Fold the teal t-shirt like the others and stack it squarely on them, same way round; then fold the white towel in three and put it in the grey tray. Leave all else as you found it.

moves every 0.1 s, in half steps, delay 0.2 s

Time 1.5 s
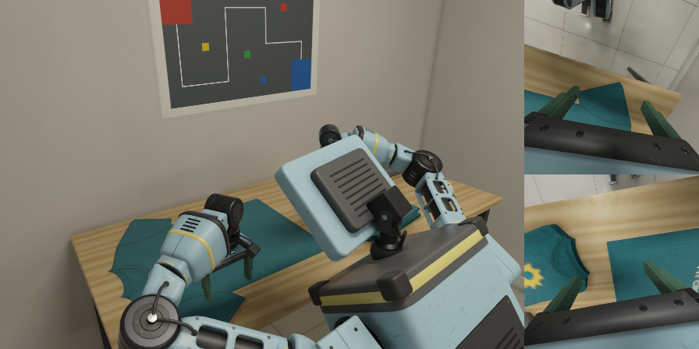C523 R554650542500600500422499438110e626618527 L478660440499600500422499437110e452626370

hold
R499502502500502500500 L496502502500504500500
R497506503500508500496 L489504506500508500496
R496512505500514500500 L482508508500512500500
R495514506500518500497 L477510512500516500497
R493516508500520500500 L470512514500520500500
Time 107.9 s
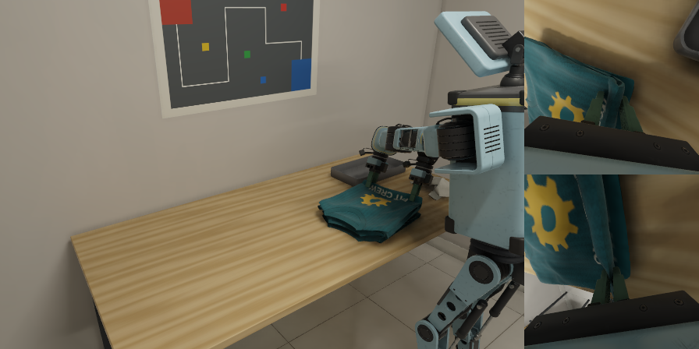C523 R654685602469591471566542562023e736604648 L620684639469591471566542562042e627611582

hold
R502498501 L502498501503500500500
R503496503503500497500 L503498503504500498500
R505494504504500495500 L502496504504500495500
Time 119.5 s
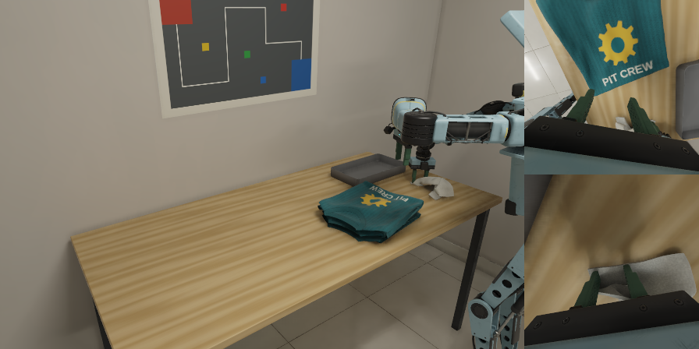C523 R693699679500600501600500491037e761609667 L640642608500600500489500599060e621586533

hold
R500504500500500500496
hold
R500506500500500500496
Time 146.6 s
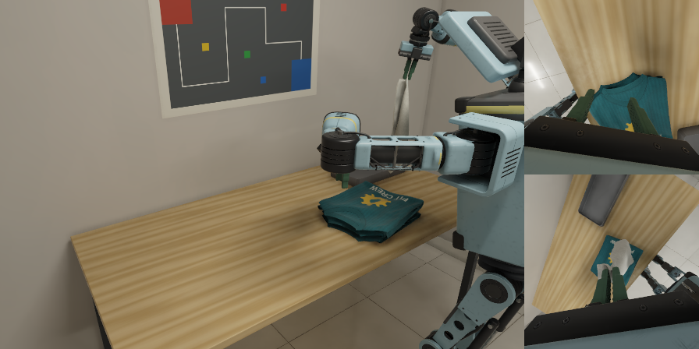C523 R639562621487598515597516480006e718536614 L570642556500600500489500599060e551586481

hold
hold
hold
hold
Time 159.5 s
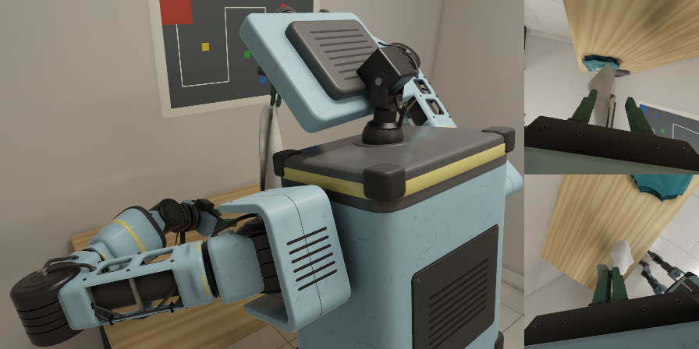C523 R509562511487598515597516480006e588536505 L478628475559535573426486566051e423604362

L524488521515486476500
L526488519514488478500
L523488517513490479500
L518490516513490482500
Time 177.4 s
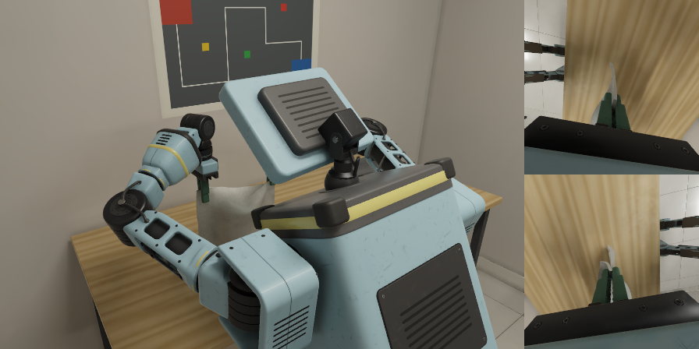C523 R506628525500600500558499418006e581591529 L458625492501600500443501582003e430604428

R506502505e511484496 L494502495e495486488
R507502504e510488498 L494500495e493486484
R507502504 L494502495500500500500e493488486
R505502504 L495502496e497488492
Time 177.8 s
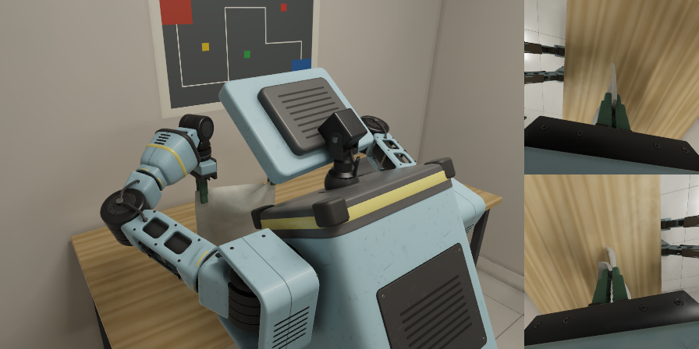C523 R508629526500600500557500418006e583589529 L457626491501600500443501582003e429602425

Le498494496
hold
hold
hold
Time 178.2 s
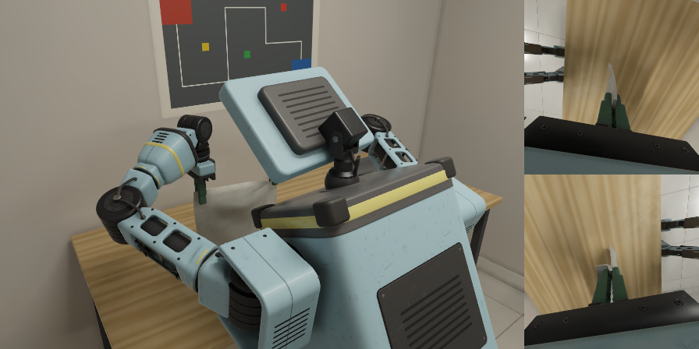C523 R508629527500600500557500418006e584589529 L456626490500600500443500582003e428600424

hold
hold
hold
hold
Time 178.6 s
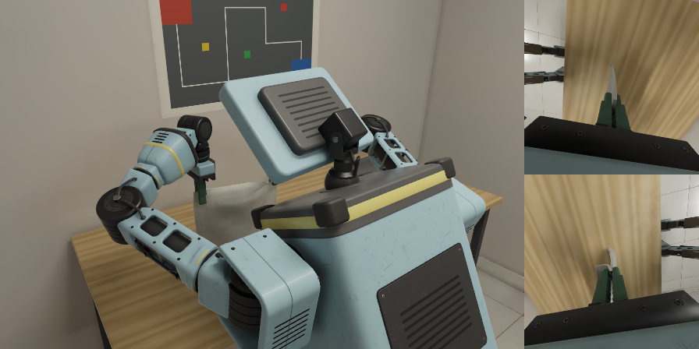C523 R508629527500600500557500418006e584589529 L456626490500600500443500582003e428600424

hold
hold
hold
hold
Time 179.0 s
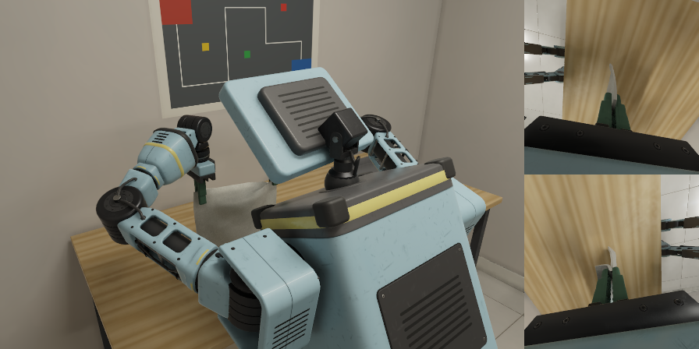C523 R508629527500600500557500418006e584589529 L456626490500600500443500582003e428600424

hold
hold
hold
hold
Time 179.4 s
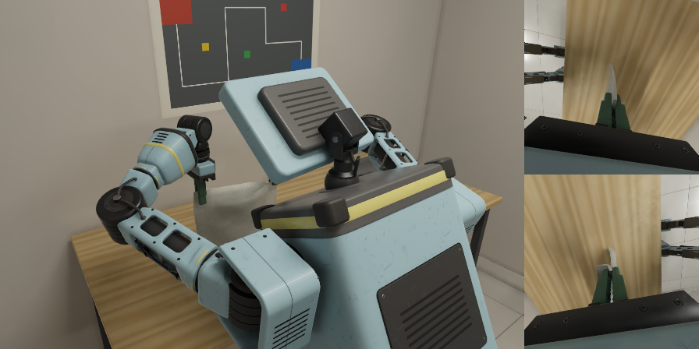C523 R508629527500600500557500418006e584589529 L456626490500600500443500582003e428600424

hold
hold
hold
R486504520502500501500 L486500520502500501500e504486501
R472506539 L473500540503500503500e512468508
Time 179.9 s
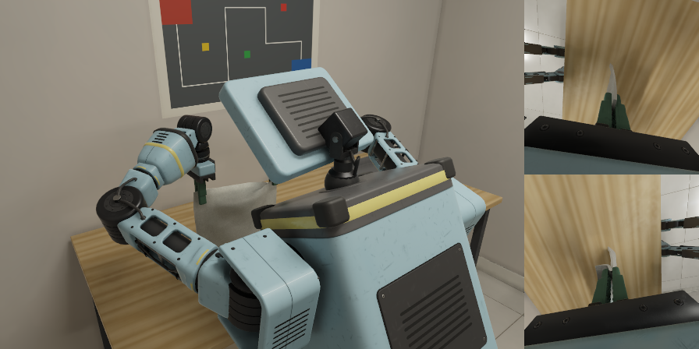C523 R508629527500600500557501418006e584589529 L456626491500600500443500582003e428600424

R471510543502500501500 L469500545503500503500
R475510539504500501500 L473500540505500504500
R477510533506500502500e485502495 L477500533505500504500e515468505
R479508527e484506497 L481498528e516464503
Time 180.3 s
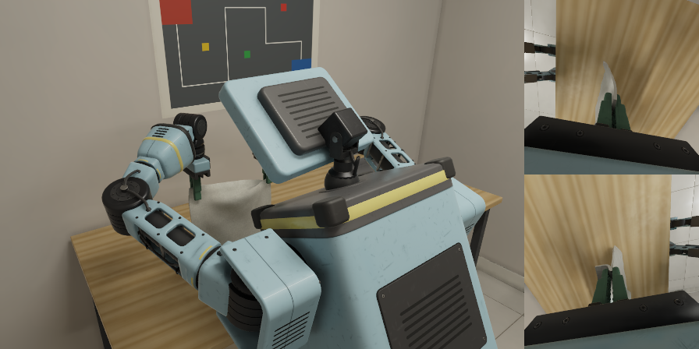C523 R502631535499600502557502418006e579590528 L450626499499600502443498582003e431596427

R483508523503500503500 L483496525506500502500
R485512521503500503500 L486502522
R487512518503500503500 L488500516503500503500
R490512512503500503500 L492500512505500504500
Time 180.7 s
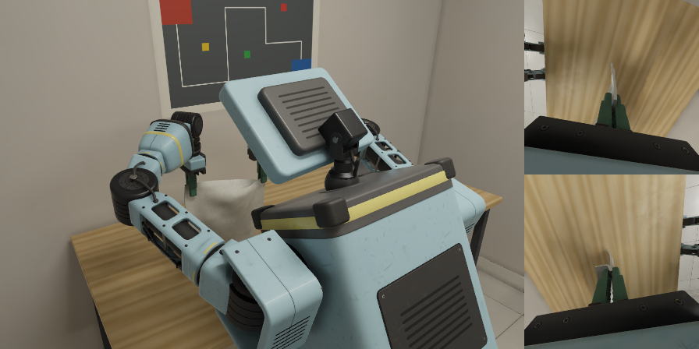C523 R498633541497600504557505418006e575592528 L447626505497600505443495582003e434592429

R493510508503500503500 L493498508505500504500
R497512503505500504500 L496500505505500504500
R501514498506500502500 L501502498505502504500
R505514494506500502500 L507506492506502505500
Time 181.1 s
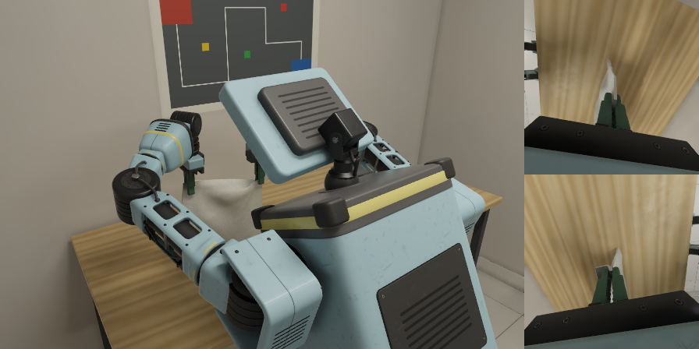C523 R497636542495600507557509418006e575593528 L445626507494600507443491581003e434592429

R508512488506500505500 L510510485507500504500
R513514482506500505500 L513514479507500504500
R515514479506500505500 L517516475507500504500
R517516477506500505500 L519518474506500505500
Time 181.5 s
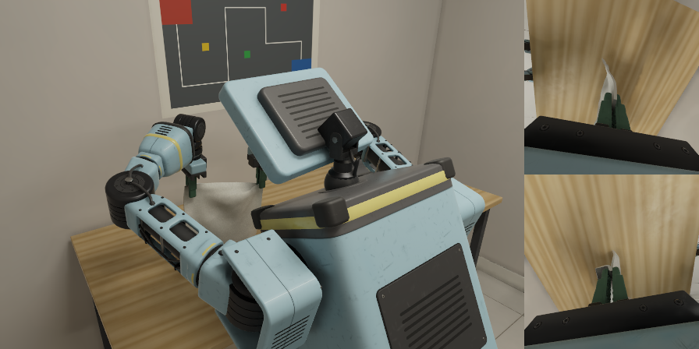C523 R498639540492599512557514419006e579594529 L447628504491599512444485581003e430593425

R518518476507500504500 L519520474505500504500
R517518477507500504500 L518522473506500502500
R517518477 L517522475506500502500e484506476
R515520476502500501500 L517520475e489504482
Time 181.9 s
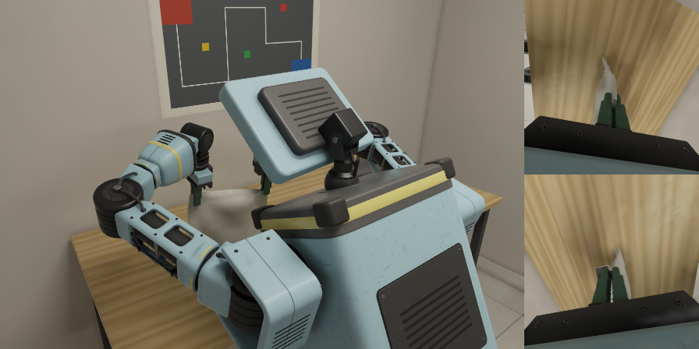C523 R503643534488598517556521420006e585595531 L452633497488598518444478580003e426595419

R515524476 L518524473502500501500e489506482
R518528476502500501500 L519528474
R518528476 L518528473502500501500
R517528475502500501500 L519528472
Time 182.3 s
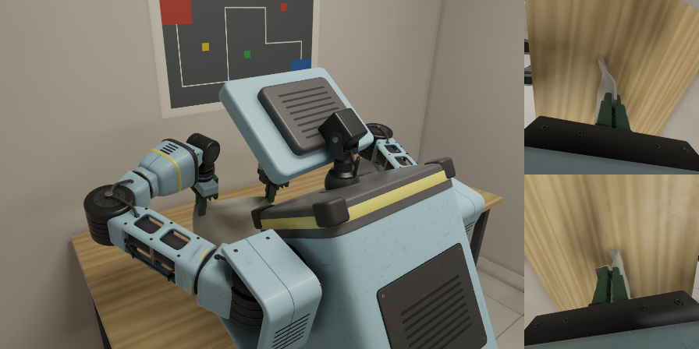C523 R506649529487597519556523420005e589597532 L456639491487597519444477580003e424596416

R518530473 L519530472502500501500
R519532474502500501500 L518532473
R518530476 L518532473502500501500
R517530475502500501500 L518530473502500501500
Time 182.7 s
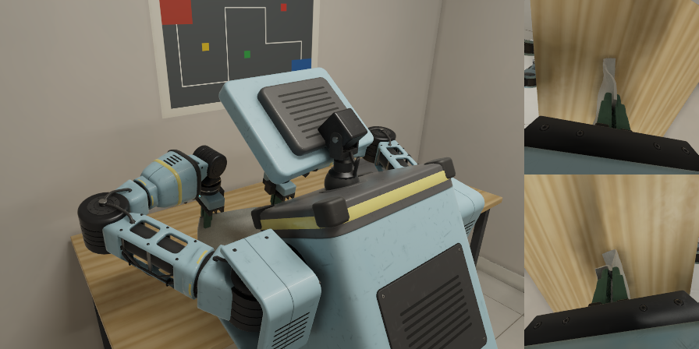C523 R510654524486597520555524420005e592600533 L459645486486597520444475579003e422599413

R517530475 L518528476
R515528476e506536505 L517528477502500501500
R515526476e506578508 L517526477500500500500
R517526477498500499500e502594504 L515526476497500497500
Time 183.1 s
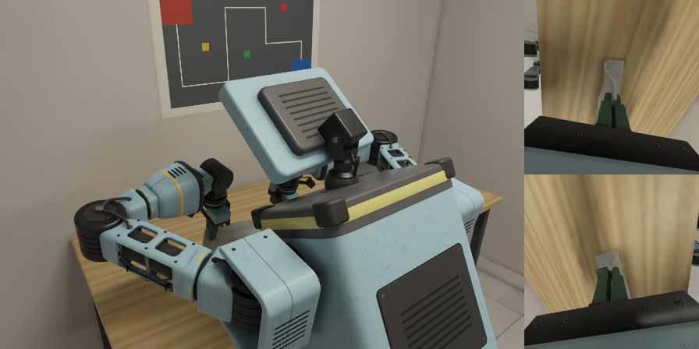C523 R513661518486597520555525421005e594605534 L463651481485597521444474579003e421602411

R515526479497500497500e501586498 L514526478497500497500
R515524479495500496500e500576494 L514524478497500497500
R515524479495500496500e499568492 L515524479495500496500
R514526478495500496500e498564490 L515524479494502498500
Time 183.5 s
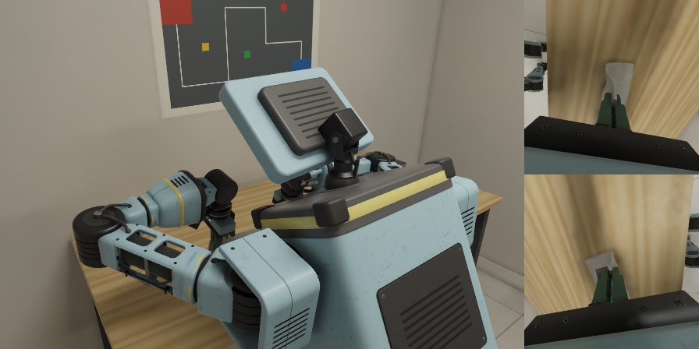C523 R518667513488598518556521420005e594624534 L467658475487597518444478580003e420605410

R514526478497500497500e499558489 L515524479496500499500
R515524479497500497500e502552489 L515524479495500496500
R514522480495500496500e503546487 L514522480495500496500
R513524479495500496500e502544486 L511522481495500496500
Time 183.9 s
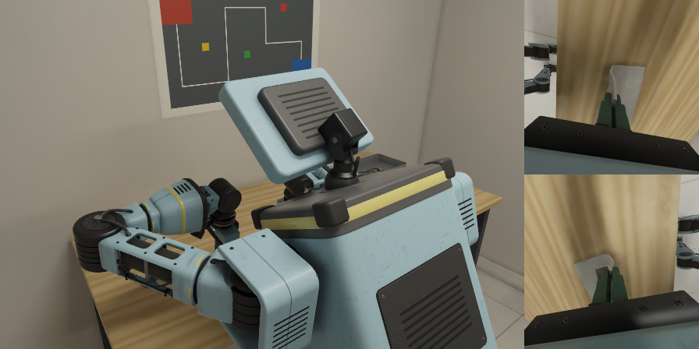C523 R521672509490598515556518419005e594637531 L470663471489598515444481581003e419608410

R513524479497500497500e505542485 L511522481
R514522480497500497500e503536487 L513522482497500497500e498520499
R508512488e502520494 L508512491497500497500
R503504497498500499500 L503504497
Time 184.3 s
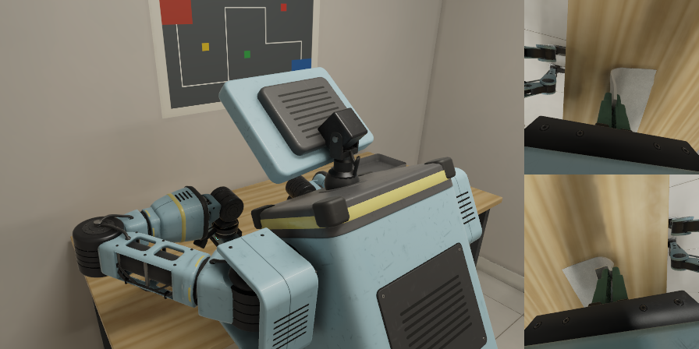C523 R524678504492599512557514419005e595646528 L473668467491599512443485581003e419611409

hold
hold
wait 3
R498506496494498498500 L502504491493498496500
R497510492488494492500e493492502 L504506483488494492500
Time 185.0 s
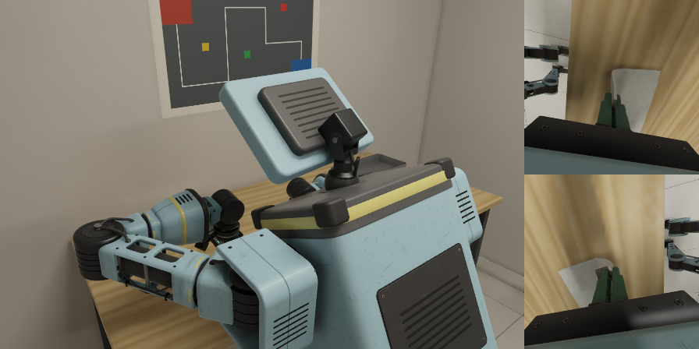C523 R524678504492599511557514419005e595646528 L473668467492599512443485581003e419612409

R497510492488494490500e490486505 L504508483488494490500
R497510495488494490500e490486505 L502510486486494488500
R497512495485494490500e492490503 L502512489486494488500
R498512493485494490500e492490503 L502512489485494490500
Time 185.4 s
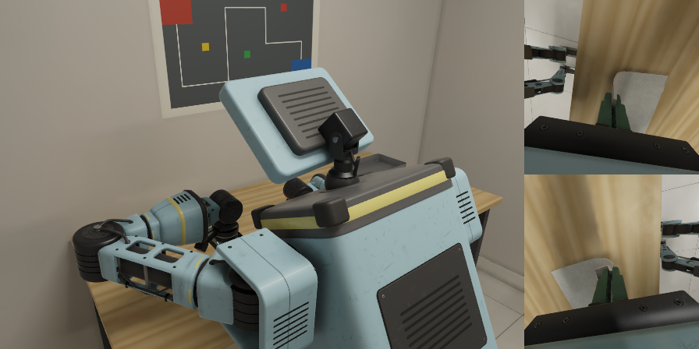C523 R523680502498600504560504420005e593644529 L474669463497600504440495580003e419613408

R500512494487494491500e492490503 L501512490485492490500
R498512496487492491500e490490502 L501512493486492488500
R498512496488494490500e490490502 L502512494488494490500
R500510497488494490500e490490502 L502514494487496491500
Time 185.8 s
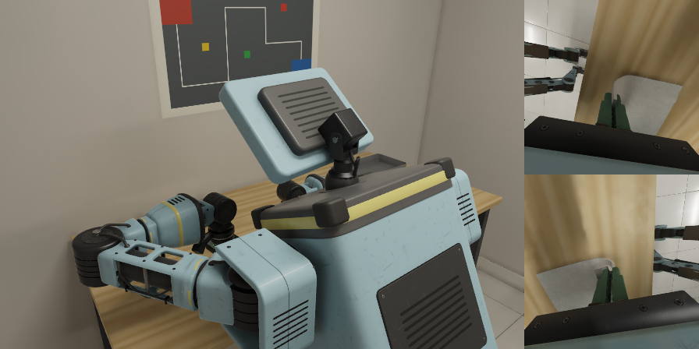C523 R523683501506599492564490424005e591642529 L474672461507599492435510576003e418616408

R501512498486496488500e489486504 L500516497486496488500
R500514500485500487500e488480505 L496516502485498487500
R497512500485500487500e485478505 L492518506483500486500
R497512503485500487500e482480503 L490520512485500487500
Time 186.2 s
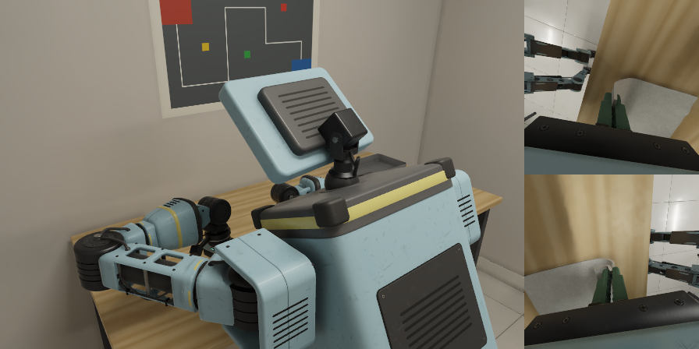C523 R523685501515598483565478427005e589639530 L474675460515598484435522572003e419619409

R496512505485500487500e480482502 L488520514485500487500
R496512505485500487500e477490499 L487520515485500487500
R496512505485500487500e476494498 L487520515485500487500
R496510505485500487500e476488498 L488520514485500487500
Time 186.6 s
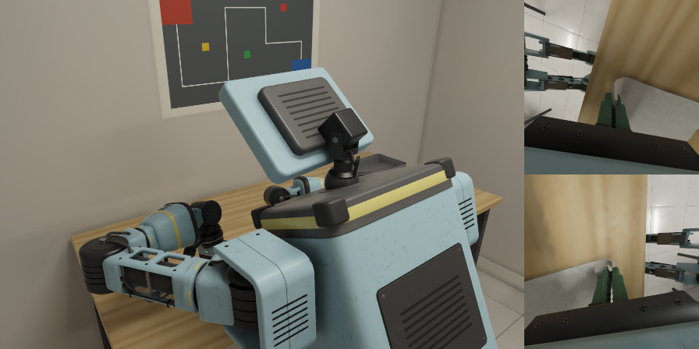C523 R522688501526592471561461431005e584635530 L472680464526592471438539569003e421623412

R496510505486500488500e476488498 L491520511488500490500
R496510505489500491500e479492497 L491520508489500491500
R496508505491500492500e480496496 L491518508489500491500
R495506506491500492500e478496495 L492518509489498491500
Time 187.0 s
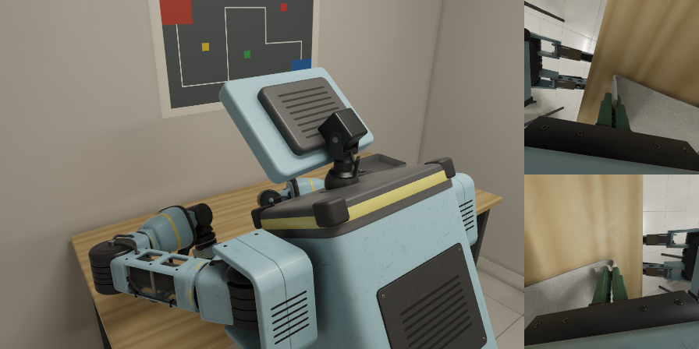C523 R521691502534586461557449436005e579633530 L469685466533586462443551564003e423627416

R496508505489500491500e478496495 L493520508489500491500
R496508505489500491500e475498495 L493518508491500492500
R496506507491500489500e477498493 L493518508491500492500
R495504506491500492500e477498493 L493518508491500492500
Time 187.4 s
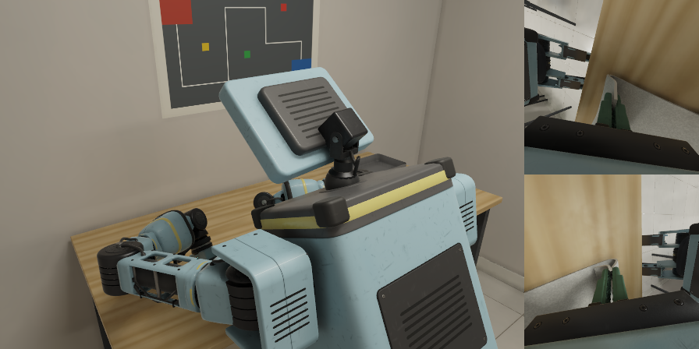C523 R520692503539580455554440440005e574633528 L468689468539580456446559560003e425630419

R497502503495500496500e487498497 L496510505494500495500
hold
hold
hold
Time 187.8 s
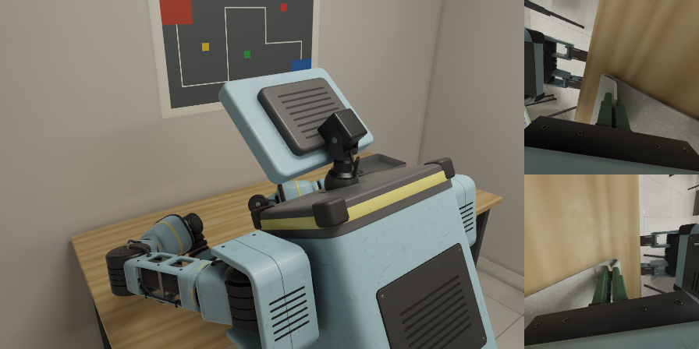C523 R520693504542577452551436443005e571632528 L467691469543577452449564557003e427632421

hold
hold
R500500500500500500505 L500500500498500499510
R500500500498500499516 L500498500498500499519
R502498501
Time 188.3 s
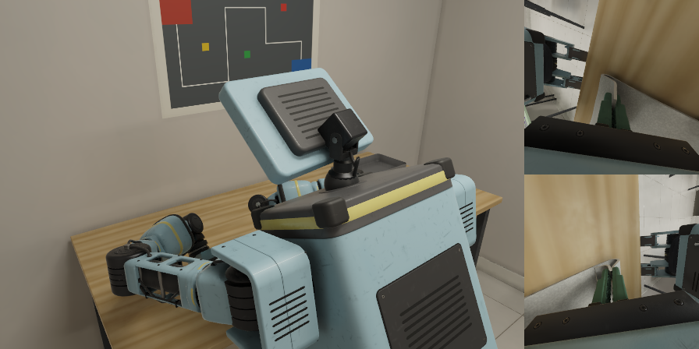C523 R520693504542577452551436443005e571632528 L467691469542577452449564557005e427632421

R500498500501498498500 L500500500501500498500
R500500500 L500500500
R500500500500500500500
hold
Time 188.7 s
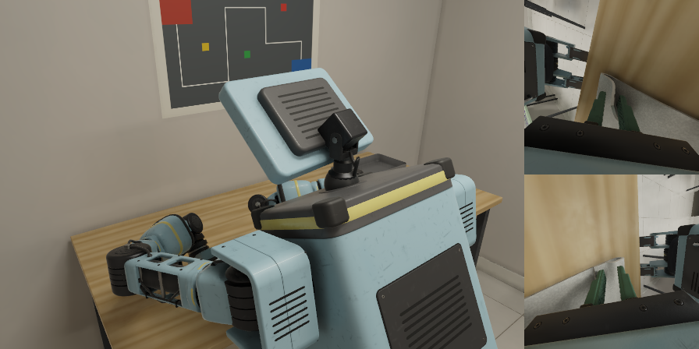C523 R520692504543577453551436443021e571632527 L467691469543576452449565557022e427633421

hold
R503500503502500501500 L494500498502500501500
R506500508503500503500 L490500494503500503500
R511498515503500503500 L484498491503500503500
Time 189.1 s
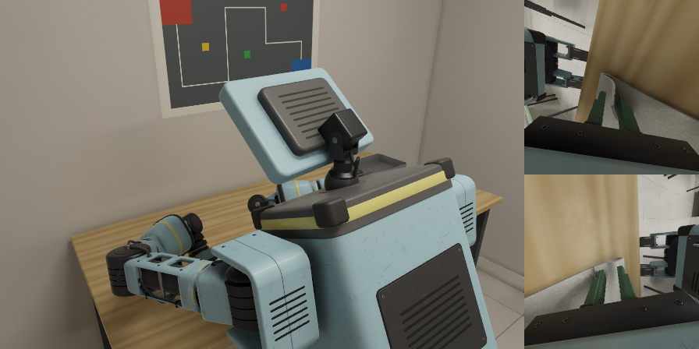C523 R520692505543577453551436443021e571632528 L466691469543577452449564557022e427633421

R516496519503500503500 L481496489503500503500
R517496523505500504500 L476494488505500504500
R516496524 L475494486
R513494522503500503500 L475494489503500503500
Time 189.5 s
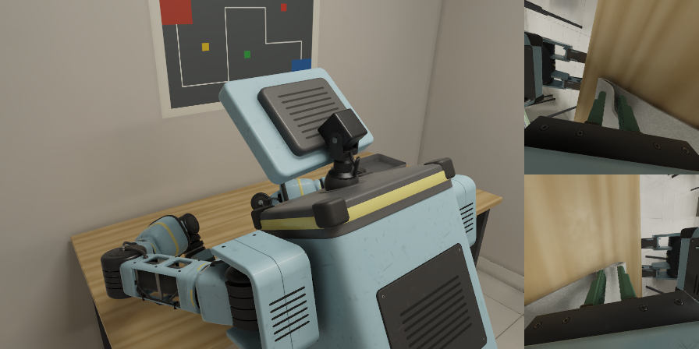C523 R523692508541579454553438441021e576631529 L463690467541579454448562559022e424631417

R510494519505500504504 L480494493505500504503
R503492518509500508500 L483494498509500508500
R496494517514500512506 L486494501512500513506
R493494518515500513500 L485492503514500515500e489478482
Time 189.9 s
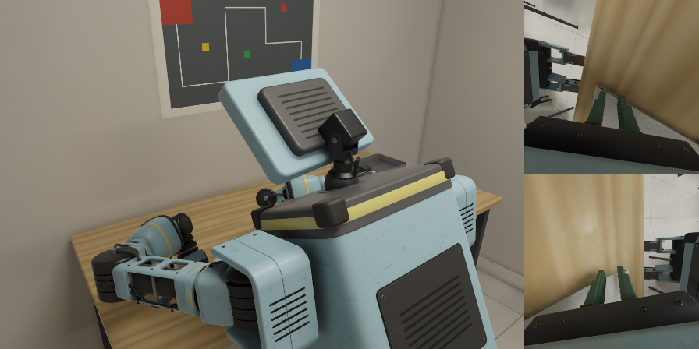C523 R525691513539582457554442439025e580628531 L458689465539582457446558561025e422630413

R492492519517500514503 L485492505515500513503
R487488521517500514500 L485490508517500514500
R486488522514500515504 L484490510517500514503
R486486525514500515500 L484486510515500513500
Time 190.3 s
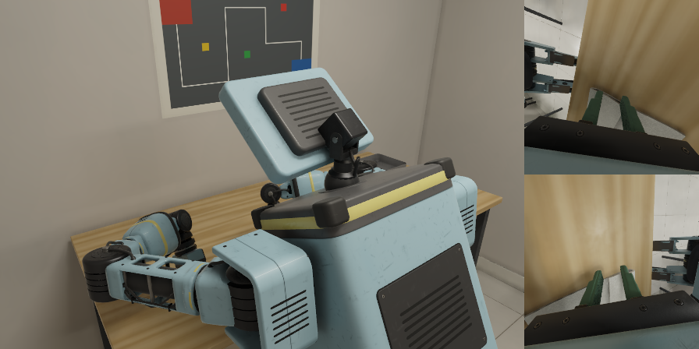C523 R523689517530590468560456433031e583625532 L454687466530590467440545567032e420625409

R483484525517500514503 L484486510515500513504
R482484527517500514500 L484486513517500514500
R481482528515500513503 L483484514517500514503
R478480529515500513500 L484482515515500513500
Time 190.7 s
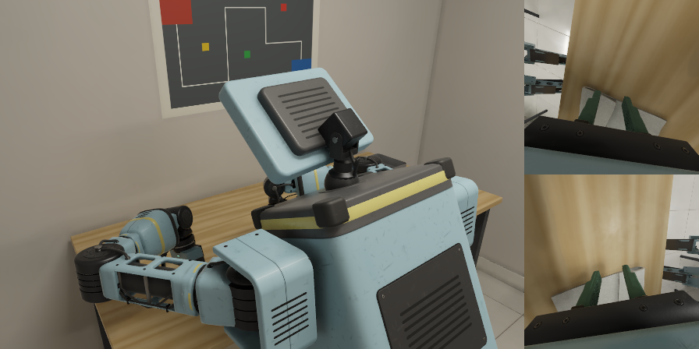C523 R519685523518596480564473428038e586622533 L450684468518596480436527572039e418622405

R478482526515500513500 L486482517514500512500
R487490515509500508500 L491488511509500508500
hold
hold
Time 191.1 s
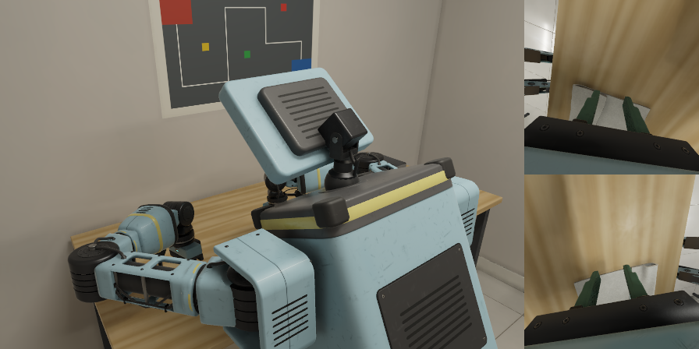C523 R515682528510599489566486426041e587619533 L447680471510599490434514574042e417620404

R507502485503500503500
R513502469505500504504
R519506456506500505500
R520508446508500507504
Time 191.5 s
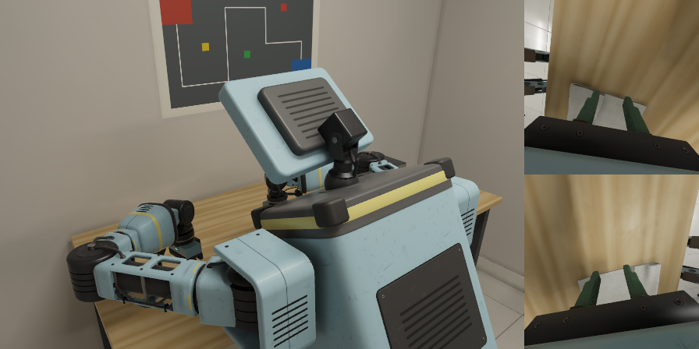C523 R517682525508599492566488426044e589619534 L447680471510599490434514574042e417620404

R523510443508500507500
R521512444506500508503e520500501
R520514449506500508500
R515514455509500508500
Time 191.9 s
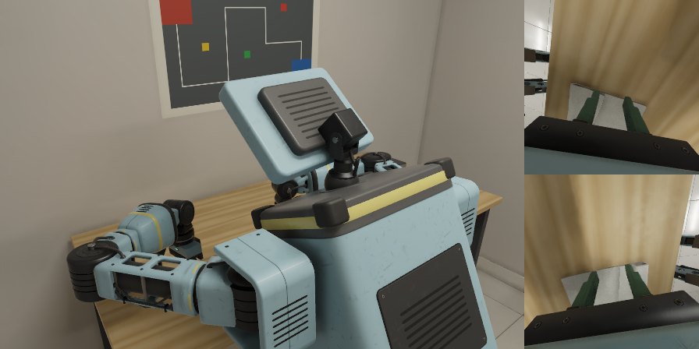C523 R521684514503600497567495426051e594620534 L447680471510599490434514574042e417620404

R511516462509500508500
R509516468506500508503
R508516475506500505500
R506518481505500504500
